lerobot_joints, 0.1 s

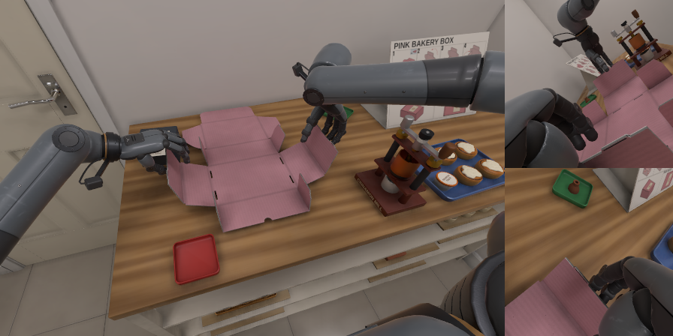R joints 86 83 -94 107 84 -79 119, 576 -347 986, -7 33 -94, 23 -91 -34, 74, tips 17 2 123, 28 94 124, 6 91 124, -17 91 121. L joints 36 44 -28 102 98 -57 -43, 584 46 984, 10 -44 -89, -19 87 -45, 38, tips 16 -18 124, 26 -73 125, 6 -73 124, -15 -74 121. Torso joints 666. Base. Head -17 47. Camera 126 -23 1420, 65 -19 -73, -29 -96 0
{"right_j1.pos": 86.1, "right_j2.pos": 82.5, "right_j3.pos": -94.2, "right_j4.pos": 107.1, "right_j5.pos": 83.6, "right_j6.pos": -79.1, "right_j7.pos": 119.1, "right_grip.pos": 77, "right_thumb_x.pos": 16.9, "right_thumb_y.pos": 2.1, "right_thumb_z.pos": 123.4, "right_index_x.pos": 28.0, "right_index_y.pos": 94.5, "right_index_z.pos": 123.9, "right_middle_x.pos": 5.6, "right_middle_y.pos": 91.1, "right_middle_z.pos": 124.4, "right_ring_x.pos": -16.5, "right_ring_y.pos": 90.9, "right_ring_z.pos": 121.2, "left_j1.pos": 35.6, "left_j2.pos": 44.4, "left_j3.pos": -28.2, "left_j4.pos": 102.1, "left_j5.pos": 97.6, "left_j6.pos": -56.8, "left_j7.pos": -42.6, "left_grip.pos": 40, "left_thumb_x.pos": 16.5, "left_thumb_y.pos": -18.5, "left_thumb_z.pos": 123.5, "left_index_x.pos": 25.9, "left_index_y.pos": -73.1, "left_index_z.pos": 124.7, "left_middle_x.pos": 5.6, "left_middle_y.pos": -73.4, "left_middle_z.pos": 124.5, "left_ring_x.pos": -15.0, "left_ring_y.pos": -73.8, "left_ring_z.pos": 121.1, "t1.pos": 666.1, "forward.pos": 0.0, "left.pos": 0.0, "turn_left.pos": 0.0, "pan.pos": -16.6, "tilt.pos": 47.2}

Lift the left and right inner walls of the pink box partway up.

{"right_j1.pos": 88.0, "right_j2.pos": 79.9, "right_j3.pos": -94.2, "right_j4.pos": 110.2, "right_j5.pos": 80.1, "right_j6.pos": -84.1, "right_j7.pos": 125.0, "right_grip.pos": 76, "right_thumb_x.pos": 16.9, "right_thumb_y.pos": 2.2, "right_thumb_z.pos": 123.5, "right_index_x.pos": 28.1, "right_index_y.pos": 92.9, "right_index_z.pos": 124.1, "right_middle_x.pos": 5.6, "right_middle_y.pos": 91.7, "right_middle_z.pos": 124.4, "right_ring_x.pos": -16.5, "right_ring_y.pos": 91.1, "right_ring_z.pos": 121.2, "left_j1.pos": 41.3, "left_j2.pos": 43.8, "left_j3.pos": -32.8, "left_j4.pos": 103.0, "left_j5.pos": 91.8, "left_j6.pos": -57.8, "left_j7.pos": -33.8, "left_grip.pos": 36, "left_thumb_x.pos": 16.7, "left_thumb_y.pos": -21.2, "left_thumb_z.pos": 123.4, "left_index_x.pos": 25.9, "left_index_y.pos": -73.5, "left_index_z.pos": 124.8, "left_middle_x.pos": 5.6, "left_middle_y.pos": -73.6, "left_middle_z.pos": 124.7, "left_ring_x.pos": -15.3, "left_ring_y.pos": -73.7, "left_ring_z.pos": 121.1, "t1.pos": 666.1, "forward.pos": 0.0, "left.pos": 0.0, "turn_left.pos": 0.0, "pan.pos": -16.5, "tilt.pos": 47.2}
